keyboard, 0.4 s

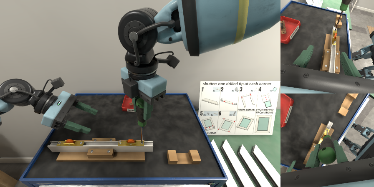R 5 260 253, 1 100 -1, 65 -1 -76, 33. L -172 339 286, 82 57 0, -1 2 -100, 70. Base. Head 0 38. Camera 480, 0 61 79, 100 0 0

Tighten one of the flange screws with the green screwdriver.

R> r10 q37 x31
